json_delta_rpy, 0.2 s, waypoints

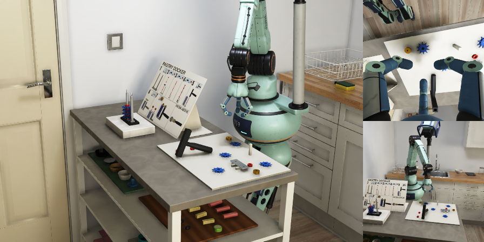R 278 229 1007, 0 -1 -100, 65 76 -1, 47, tips 0 -32 132, 27 16 132, -27 16 132. Base. Camera 1498 1942 1717, -46 -82 -33, -88 48 1

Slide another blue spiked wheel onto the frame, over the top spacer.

{"arm": {"position": {"x": 0.0, "y": 0.1, "z": -54.0}, "rotation": {"roll": 0.3, "pitch": -0.2, "yaw": 0.0}, "thumb": {"thumb_x": 0.0, "thumb_y": -0.4, "thumb_z": 0.7}, "index": {"index_x": 1.0, "index_y": 0.6, "index_z": -0.7}, "middle": {"middle_x": -0.7, "middle_y": 0.5, "middle_z": -0.6}}}
